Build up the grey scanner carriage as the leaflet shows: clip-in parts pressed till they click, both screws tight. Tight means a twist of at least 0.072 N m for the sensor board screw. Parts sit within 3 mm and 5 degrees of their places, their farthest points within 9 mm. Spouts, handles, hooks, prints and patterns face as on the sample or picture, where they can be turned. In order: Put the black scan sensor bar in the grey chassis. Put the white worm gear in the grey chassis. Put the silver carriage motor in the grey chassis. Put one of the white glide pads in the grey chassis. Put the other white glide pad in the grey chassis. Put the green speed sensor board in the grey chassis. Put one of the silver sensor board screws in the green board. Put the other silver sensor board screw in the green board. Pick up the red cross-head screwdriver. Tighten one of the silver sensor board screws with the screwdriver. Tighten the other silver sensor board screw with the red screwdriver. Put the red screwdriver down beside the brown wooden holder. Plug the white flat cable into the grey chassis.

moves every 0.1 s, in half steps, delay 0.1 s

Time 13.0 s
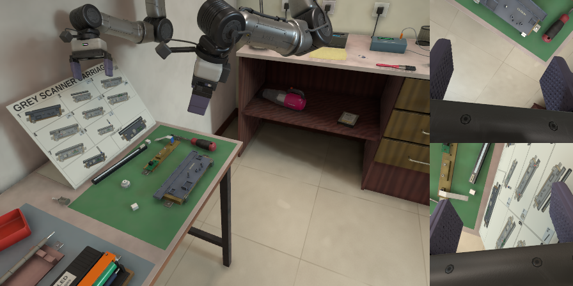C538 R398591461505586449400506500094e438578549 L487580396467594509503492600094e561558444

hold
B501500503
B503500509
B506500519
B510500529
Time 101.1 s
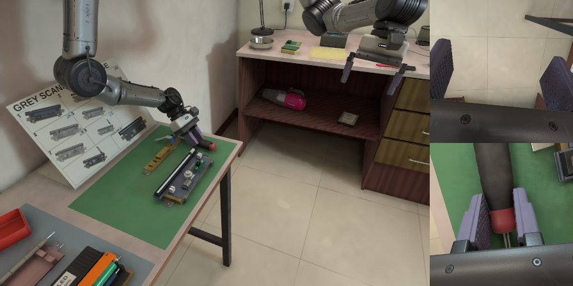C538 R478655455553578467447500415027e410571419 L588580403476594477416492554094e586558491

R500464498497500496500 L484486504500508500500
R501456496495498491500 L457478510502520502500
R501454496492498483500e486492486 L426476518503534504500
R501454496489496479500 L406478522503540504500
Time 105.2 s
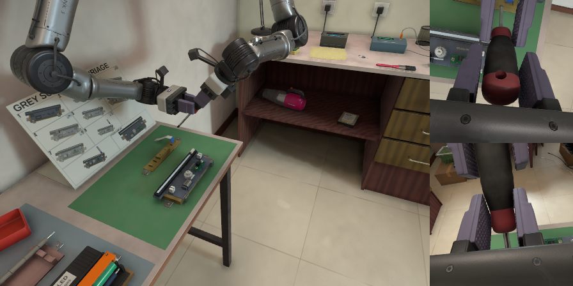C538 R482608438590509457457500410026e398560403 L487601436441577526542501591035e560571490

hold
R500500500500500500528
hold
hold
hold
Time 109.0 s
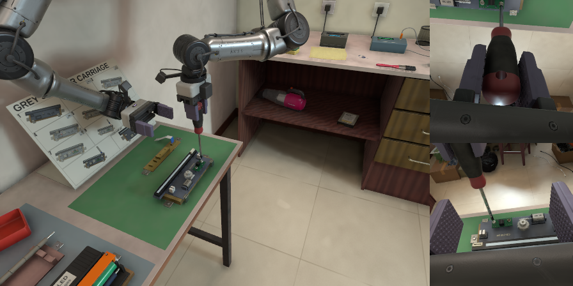C538 R458611421590509457457500410093e384547395 L483606421500600500553499585033e552564465

hold
hold
L500504500
L500510500
L500512500
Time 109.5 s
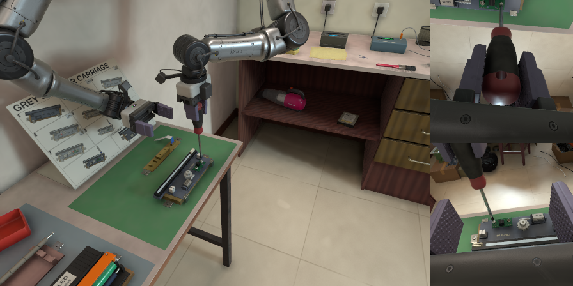C538 R457611421590509457457500410093e384547395 L483607421500600501552499585033e552564465

L500512500498504500500
L500508500498528500500
L498502500500558502500
R500500500 L498498500500588502500e525464456
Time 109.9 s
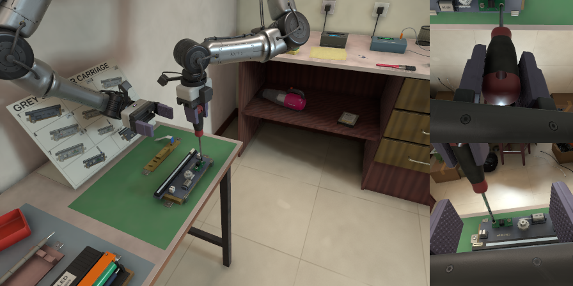C538 R458611421590509457457500410093e384547395 L483609421501600500563500577033e552564464

L496498501500608502500
L496498503500614502500
L496500503500616502500e519452447
L496500503500618502500
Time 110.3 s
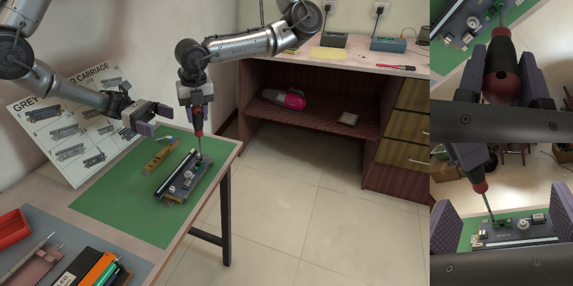C538 R458611421590509457457500410093e384547395 L483609421501600500599499512033e557556455

L498500502500618502500
L498500502500616502500
L498500502500618502500e504446453
L498500502500618502500
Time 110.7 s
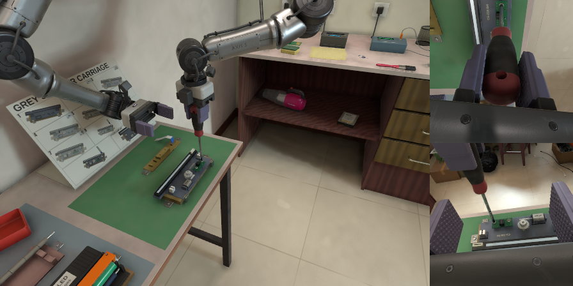C538 R458611421590509457457500410093e384547395 L483609421501600499574499432033e559545444

L498500502500618502500
L498500502500616502500
L498500500500616500500e487446459
L498500500500616500500
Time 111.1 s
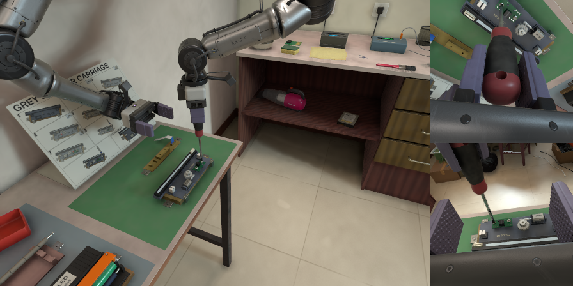C538 R458611421590509457457500410093e384547395 L484609422500600499497499400033e558534435

L498500500502618502500e489464475
L500500500500618502500e494480487
L500500502500616502500e499494496
L498500500500614500500e502502502
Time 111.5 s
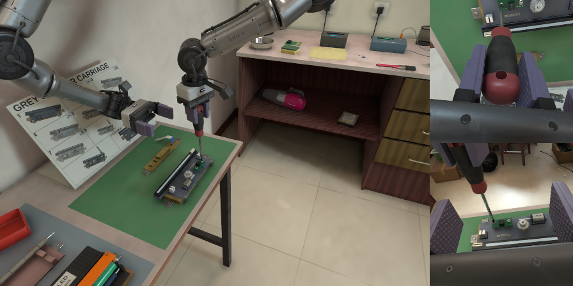C538 R458611421590509457457500410093e384547395 L484609421500600499423499437033e556526429

L498500500500614500500e500500500
L500500498502614502500e500500500
L500500498502616502500e503504504
L498500500500616502500e503508506
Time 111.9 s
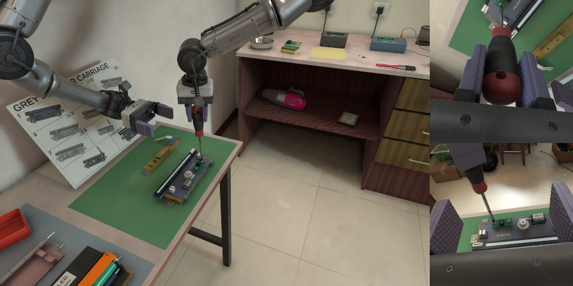C538 R458611421590509457457500410093e384547395 L484609421500600500401500515033e556525429

L498500500500616502500e497494496
L498500500500618502500
L498500500500616502500e481462476
L496500501500600500500e491484489
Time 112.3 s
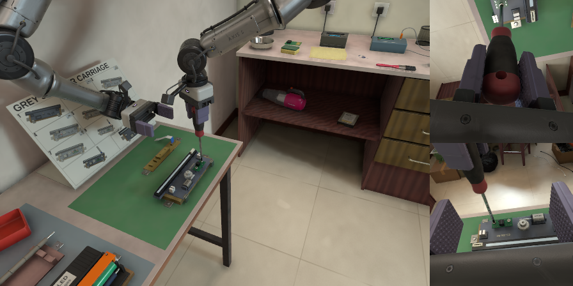C538 R458611421590509457457500410093e384547395 L484609421500600500446500584033e554523428

L496500501500580500500e489484489
L498500500500548502500
hold
hold
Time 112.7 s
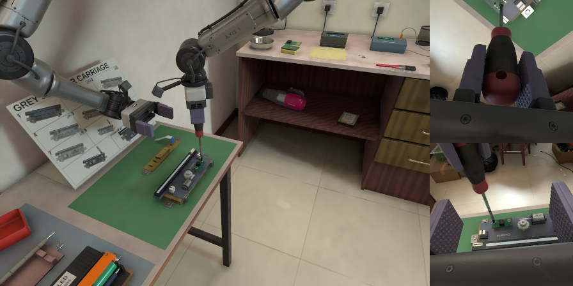C538 R458611421590509457457500410093e384547395 L483609421500600500492500600033e551519425

hold
L500490500
L502482500500496502500
L502486500500472502500
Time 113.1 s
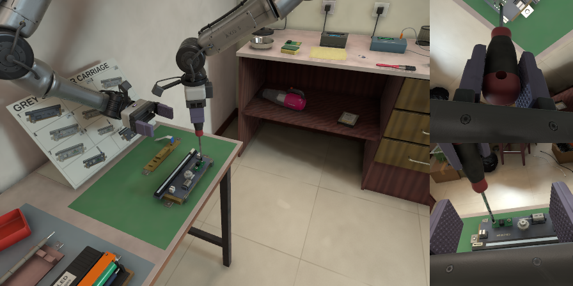C538 R457611421590509457457500410093e384547395 L483608421500600500491500600033e552518425

L502496500500442500500
L502500500500414500500
L500498500500396500500e527560537
L502498500500386500500e528572547
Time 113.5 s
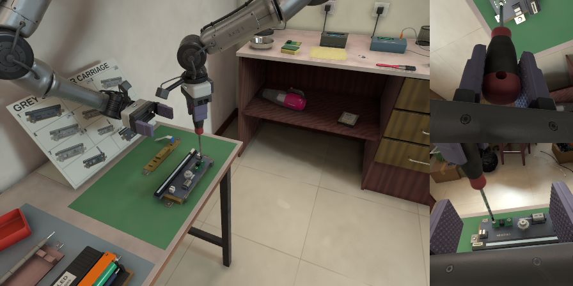C538 R457611421590509457457500410093e384547395 L483607421499600500447500585033e555521427

L500500502500384500500
L500500502500384500500
L500500502500384500500
L500500502500384500500
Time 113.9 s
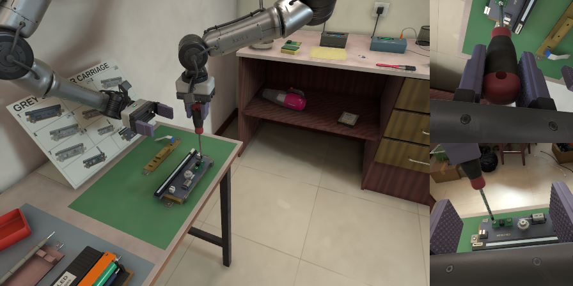C538 R457611421590509457457500410093e384547395 L484607421499600500401500516033e560535436

L498500502500386500500
L498500500500384500500
L498500500500384500500
L500500500500384502500
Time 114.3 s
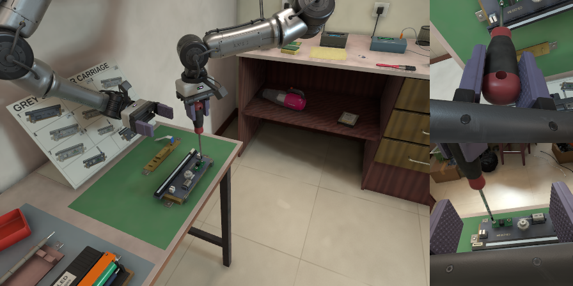C538 R457611421590509457457500410093e384547395 L484607421500600500422500437033e560546445

L498500500500384502500
L498500500500384500500e483540543
L498500500500384500500
L498498498500384500500
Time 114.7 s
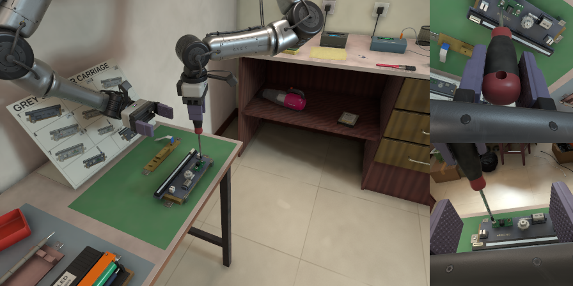C538 R457611421590509457457500410093e384547395 L483607422500600499496499400033e558556455

L498500500502386500500
L498500500500386500500
L500500500500384500500
L500500500500384500500
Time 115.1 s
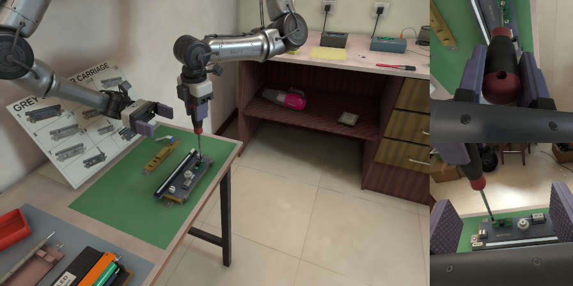C538 R457611421590509457457500410093e384547395 L483607421500600500571500430033e551565466

L498500498500384500500
L498498498500384500500e446526547
L500498498500386500500
L500500498500386500500
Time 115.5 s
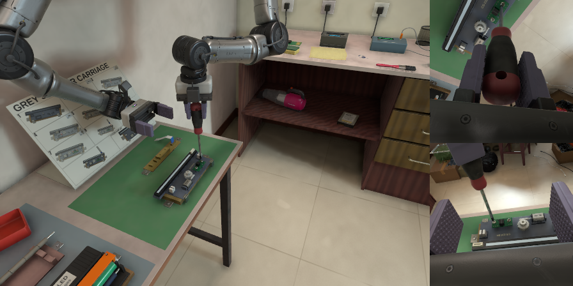C538 R457611421590509457457500410093e384547395 L483607421500600500600500507033e541572478

L500500498500384500500
L500498498500384500500
L500498500500384500500e429508542
L500500500500386500500
